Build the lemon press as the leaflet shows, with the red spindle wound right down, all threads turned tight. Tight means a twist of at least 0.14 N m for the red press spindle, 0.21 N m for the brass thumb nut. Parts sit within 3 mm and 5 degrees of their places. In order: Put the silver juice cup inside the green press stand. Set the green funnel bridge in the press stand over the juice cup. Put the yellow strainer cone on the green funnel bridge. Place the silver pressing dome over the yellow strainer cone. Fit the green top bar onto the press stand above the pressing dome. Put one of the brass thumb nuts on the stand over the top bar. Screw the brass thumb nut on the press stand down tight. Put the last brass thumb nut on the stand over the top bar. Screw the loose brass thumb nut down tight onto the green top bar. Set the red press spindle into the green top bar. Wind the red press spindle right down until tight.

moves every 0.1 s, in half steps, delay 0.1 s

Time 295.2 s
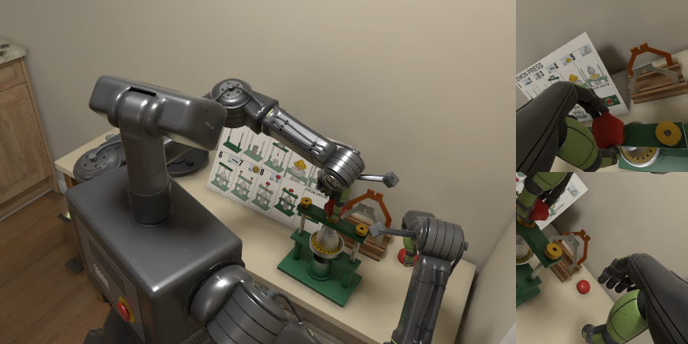C538 R595676413512598517520480596062t515508624i521585625m504585625r487586622l472588609e569691338 L560679446500600500474500403046t516485625i524424625m507423625r490460560l479460553e494622466

L498498502500610500500t500480496r500499498l500499498e433506573
L496498502500610500500
L496498502500610500500r500499498
L498498502498606498500e440528551
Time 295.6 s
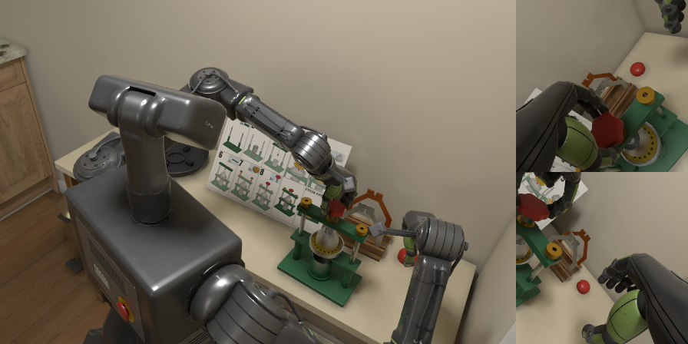C538 R595676413512598517520480596062t515508624i521585625m504585625r487586622l472588609e569691337 L560680446499600500413499451046t516484624i524423625m507423625r490459557l479459551e481623481

L498498502498598498500
L498498502500590498500i499509499r499499499l500499500
L498498502500586500500
L498498502498584500500
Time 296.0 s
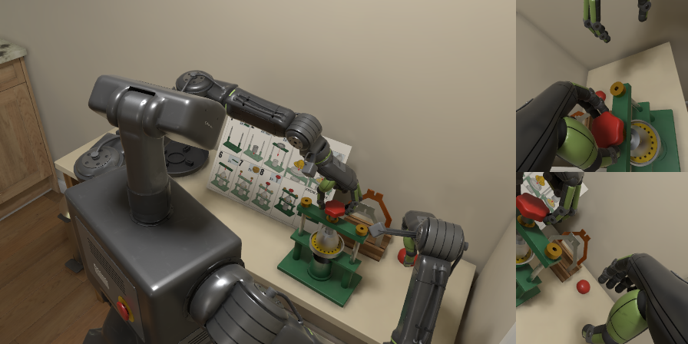C538 R595676413512598517520480596062t515508624i521585625m504585625r487586622l472588609e569691337 L560680445499600501402499519046t516484624i524423625m507423625r490458556l478459551e471630490

L498498502498586500500e519562496
Re500500500 L498498502498592500500e539580480
L498500502498586500500
L496500502498554500500
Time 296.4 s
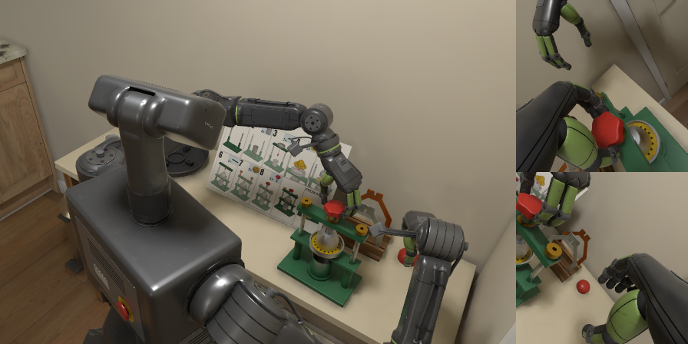C538 R595676413512598517520480596062t515508624i521585625m504585625r487586622l472588609e569691337 L560680445499600500433500574046t516484624i524423626m507423625r490457556l478458551e475642489

L496498500
hold
hold
Lt499487498i499507499m500506498
L498498502500498500500t500496500i500502500m500502500
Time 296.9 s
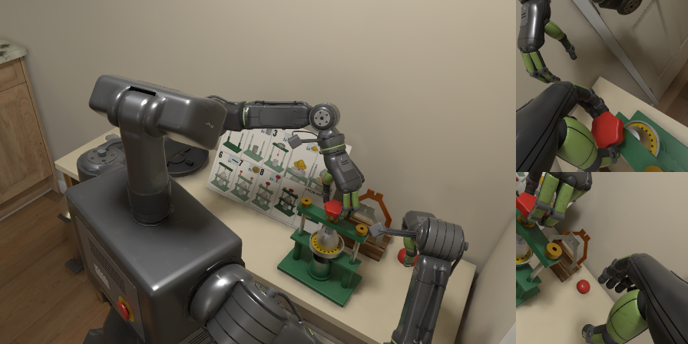C538 R595676413512598517520481596062t515508624i521585625m504585625r487586622l472588609e569691337 L560680445499600500445500584046t516483624i524423626m507422625r490457556l478458551e478645486

L498498502500492500500t500501500i500499500m500499500
L498498500500482500500t500503500i500497500m500497500
L496500500502454500500t500505500i500495500m500495500r500500501
L496498500502426500500t500507500i500493500m500494500r500503503l500500503
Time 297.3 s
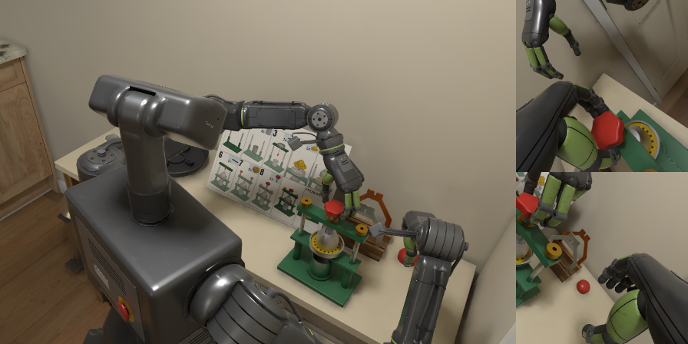C538 R595676413512598517520480596062t515508624i521585625m504585625r487586622l472588609e569691337 L560680445499600500437500577051t515486624i524420626m507420625r490457556l478458551e478645487

L496496500500414498500t500505500i500496500m500496500r500502506l501502505
L496496498498412498500t500502500r500501504l500501503
L496498498498410500500r500500503l501502504e498478500
L498498500498408500500t500499500r500500502l501501504
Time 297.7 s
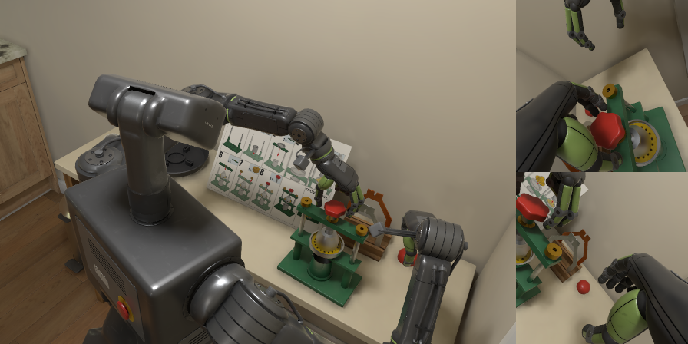C538 R595676413512598517520480596062t515508624i521585625m504585625r487586622l472588609e569691337 L560680445500600500403500526061t515492625i524415626m507415625r490460561l478460555e471639491

L498498500500404500500l501501503
L500496500500398500500r500500502l500500502
L498498500500388500500r500500502
L498498500500382500500r500500502
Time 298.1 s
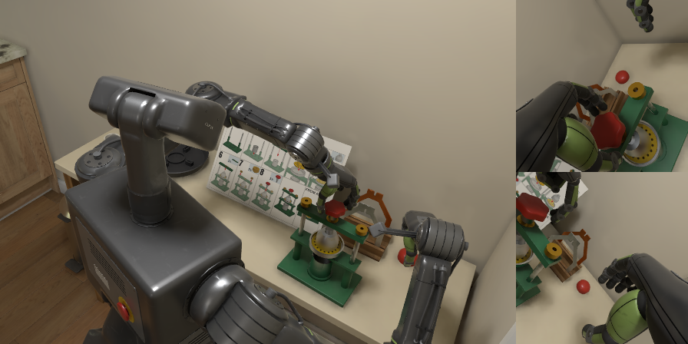C538 R595676413512598517520481596062t515508624i521585625m504585625r487586622l472588609e570691337 L560680446500600500411500455061t515491625i524415626m507415625r490460564l479461559e477635487

L498498500500380502500r500500502e578476423
L496498500500380502500e573464414
L496496500500380502500e567478411
L494498499500380502500e561492409
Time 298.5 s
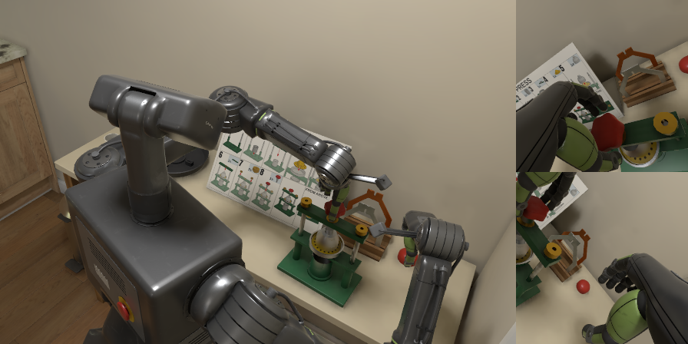C538 R596676412512598517520481596062t515508624i521585625m504585625r487586622l472588609e569691337 L561680446500600500477500403061t515491625i524415626m507415625r490460566l478461559e492629471

L494500499500380502500e552476401
L494498499502398500500e537468410
L496494500502444498500
hold
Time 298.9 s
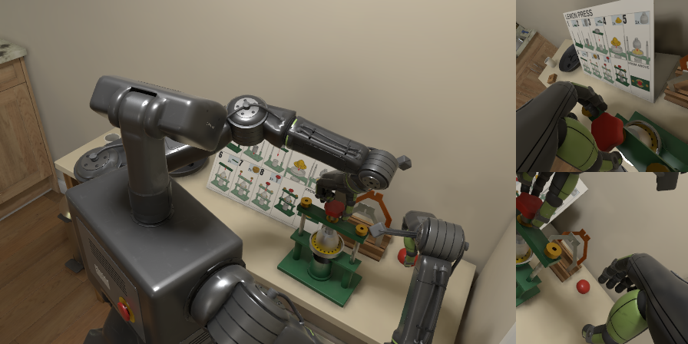C538 R596676413512598517520480596062t515508624i521585625m504585625r487586622l472588609e569691337 L560680446500600501553501415061t515491625i524415626m507415625r490460566l478461559e503624453

L496498502498498500500
hold
hold
Lt500491500i500509500m500510500
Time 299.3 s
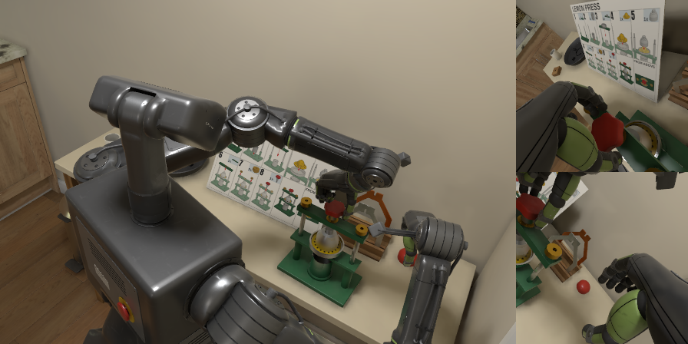C538 R595676413512598517520481596062t515508624i521585625m504585625r487586622l472588609e570691337 L560680446500600500555500417061t515491625i524415626m507415625r490460566l478461559e503624451

Lt500488500i500511500m500512500
Lt500494500i500507500m500507500
Lt500496499i499499499m500500499
Lt500489498i499502499m500504498r500500497l501500498
Lt501481497i499506499m499507498
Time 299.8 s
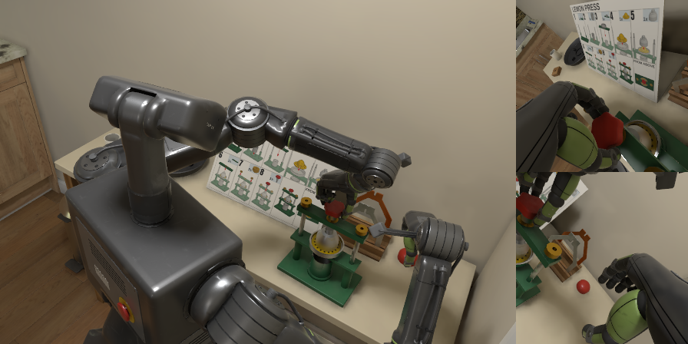C538 R595676413512598517520480596062t515508624i521585625m504585625r487586622l472588609e569691337 L560680446500600500555500416049t515486625i524422626m507422626r490460566l478461559e503624451

L496498502500518500500r500500497l501500497
L496498502500558500500t501481497i499509499m500510498r500500497e479490538
L496498503500592500500i499510499l501500498e466496566
L496498503500606498500r500500497l500500498
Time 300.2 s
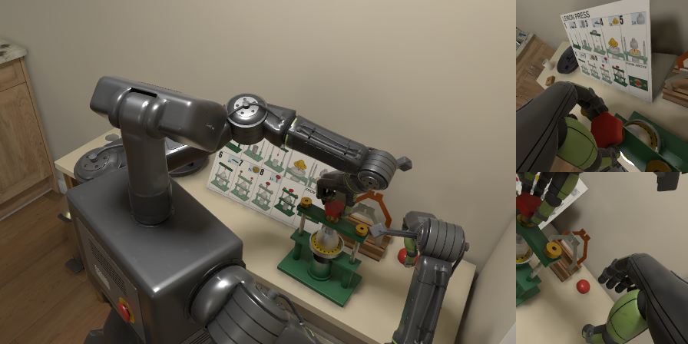C538 R596676412512598517520480596062t515508624i521585625m504585625r487586622l472588609e569691337 L561680446499600500538501408046t516484624i523422625m506422625r490460562l479461556e501623455

L496498502500608498500i500509499l500500498e451502577
L498498502500608500500t500480496i500508499r500499497l500500498
L498498502500608500500
L498498502500608500500r500499498l500499498
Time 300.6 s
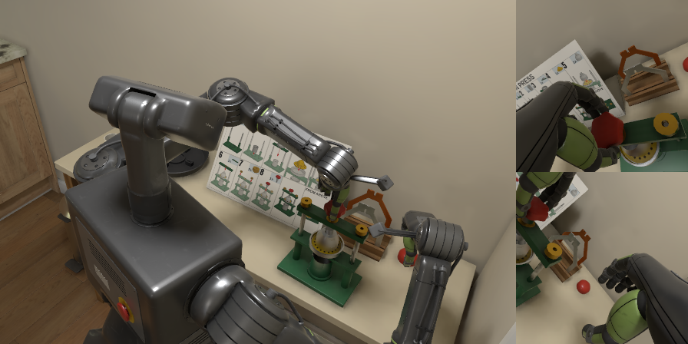C538 R595676413512598517520480596062t515508624i521585625m504585625r487586622l472588609e569691337 L560680446499600500461500408046t516484624i524424625m506423625r490460559l479460554e491623471

L498498502500608500500
L498498502498610498500
L498498502498606498500r500499499l500499499
L498498502498596498500
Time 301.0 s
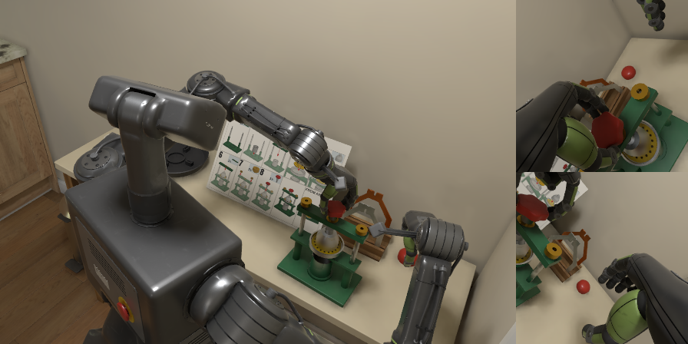C538 R595676413512598517520480596062t515508624i521585625m504585625r487586622l472588609e569691337 L560680445499600500407499464046t516484624i524423625m507423625r490459557l478460552e477628485

L498498502498590500500
L498498502500588500500r499499499l500499499
L498498500498586500500
L498498500498588500500
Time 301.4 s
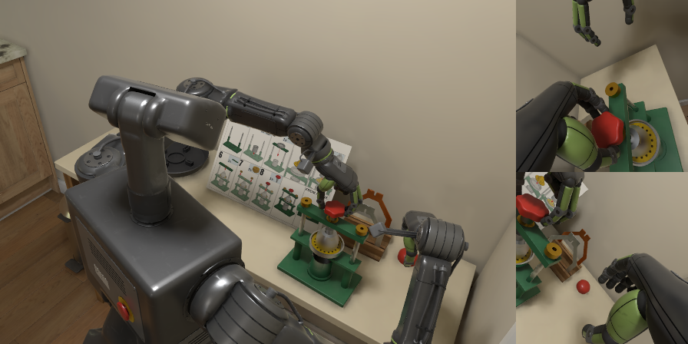C538 R595676413512598517520480596062t515508624i521585625m504585625r487586622l472588609e569691337 L560680445499600501405499532046t516484624i524423625m507423625r490458556l478458551e471635491

L498498502498592500500e543552475
L498498500498588500500
L498498500498556500500
hold
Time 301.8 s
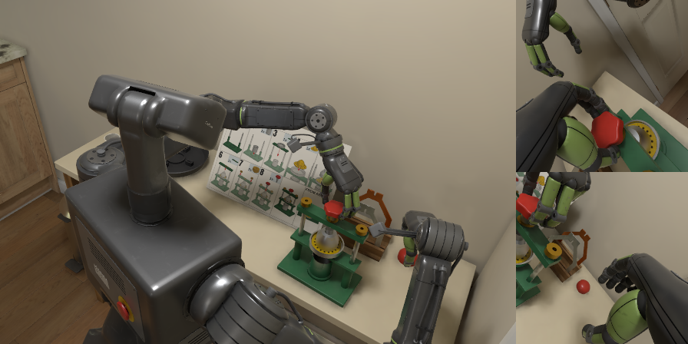C538 R595676413512598517520480596062t515508624i521585625m504585625r487586622l472588609e569691337 L560680445499600500444500583046t516484624i524423625m507423625r489458556l478458551e478645486

hold
L496498500500500500500t499482497r500499500
Lt499491499i499504500m500505499
L498498500500498500500t501500500i500499500m500499500r500501500
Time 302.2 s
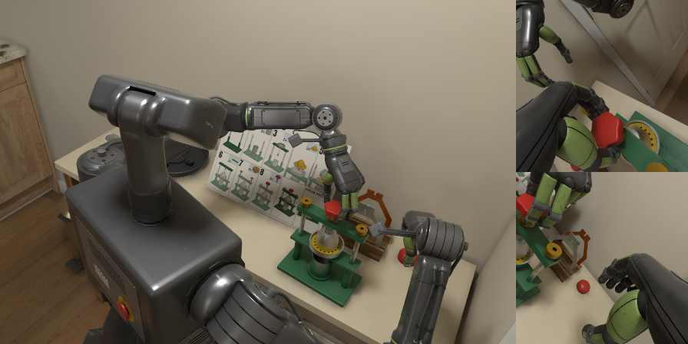C538 R595676413512598517520480596062t515508624i521585625m504585625r487586622l472588609e569691337 L560680445500600500451500587046t516484624i524423625m507423625r489457556l478458551e480645485

L498498500500492500500t501502500i500498500m500498500r500501500
L498498500500482500500t500504500i500496500m500496500
L496498502500454500500t500506500i500493500m500493500r500501502l501501502
L496498500500424500500i500495500m500495500r500501503l500501503
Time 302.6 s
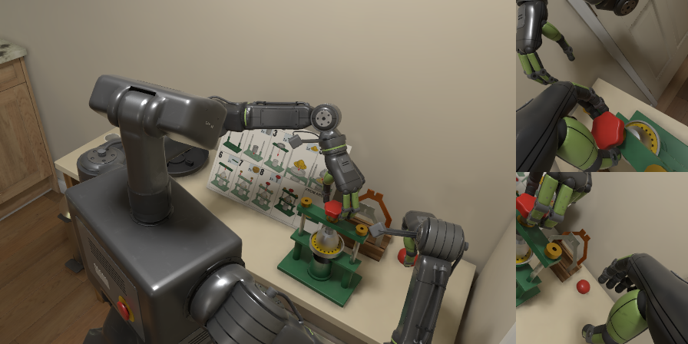C538 R595676413512598517520480596062t515508624i521585625m504585625r487586622l472588609e569691337 L560680445499600500446500584051t516487624i524421626m507420626r490458556l478458551e479645486

L496496500500410500500t499503500r500501507l501502506e459464525
L496496498500410500500t499500500r500501506l500501503
L496498500500410500500e492468503
L498500500500410500500r500500502l500500502
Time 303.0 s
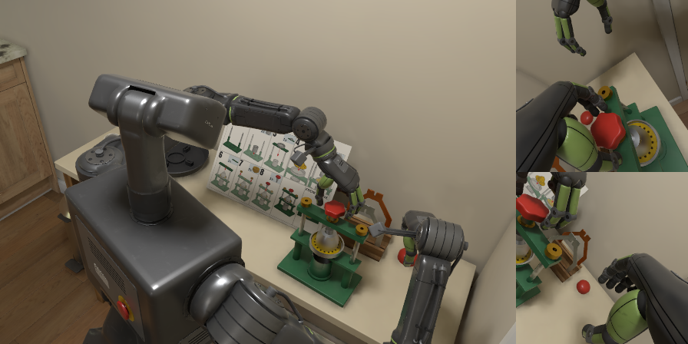C538 R595676413512598517520480596062t515508624i521585625m504585625r487586622l472588609e569691337 L560680445499600500408499539061t515491624i524416626m507416625r490460562l478460556e472639491

L498498500498408500500r500500502
L498496500500402500500r500500502
L498498500500396500500l501500502
L498498500500392498500r500500501
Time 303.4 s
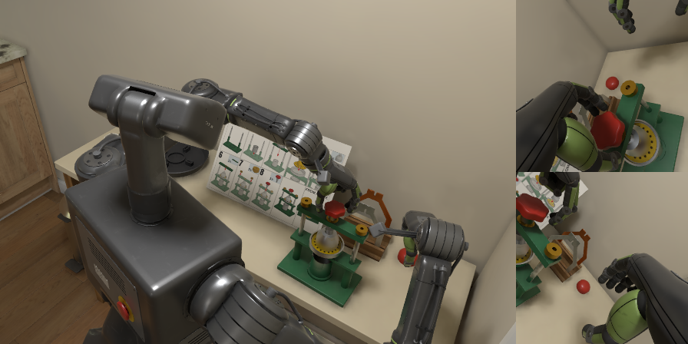C538 R595676413512598517520481596062t515508624i521585625m504585625r487586622l472588609e569691337 L560680446499600500404499472060t515491624i524416626m507416625r490460565l478460558e476633487

L498498500500392500500e570486436
L496498498500390502500l500501501e572478424
L496498498500390502500e564466417
L496496500500392500500
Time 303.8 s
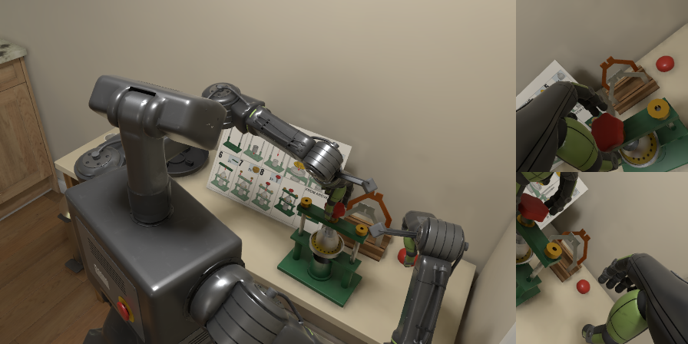C538 R595676413512598517520481596062t515508624i521585625m504585625r487586622l472588609e569691337 L560680446500600500452500412060t515491624i524416626m507416625r490460566l479460559e490629475

L496496502500392500500e556504420
L494500499500392502500e548496415
L494500499500396502500e541478410
L496496500500432500500e524480436
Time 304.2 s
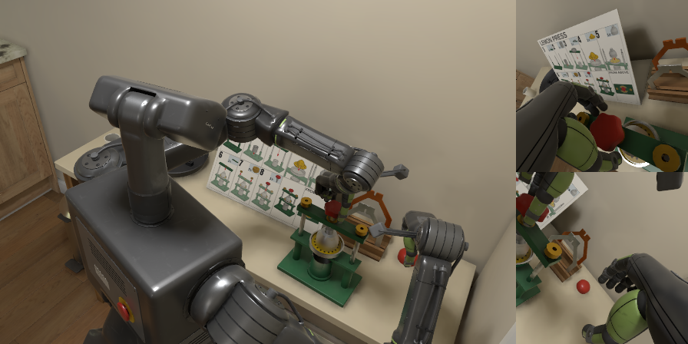C538 R595676413512598517520481596062t515508624i521585625m504585625r487586622l472588609e569691337 L560680446500600500530500405060t515491624i524416626m507416625r490460566l478461560e501627458

L498494500500474498500
hold
hold
hold
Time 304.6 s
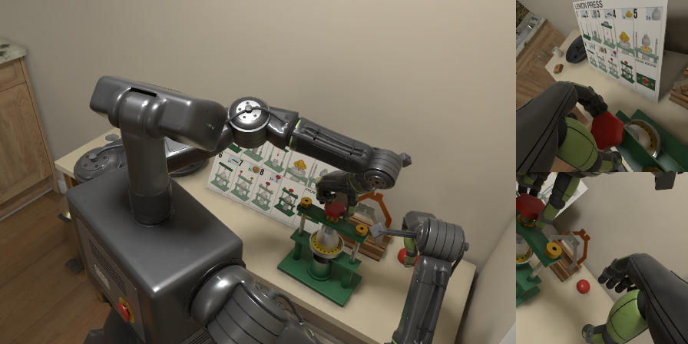C538 R595676412512598517520480596062t515508624i521585625m504585625r487586622l472588609e569691337 L561680446500600501557501418060t515491624i524416626m507416625r490460566l478461560e504624450

hold
Lt500490500i499510500m500511500
Lt500488500i499512500m500512500
Lt500499500i499500500m500501500
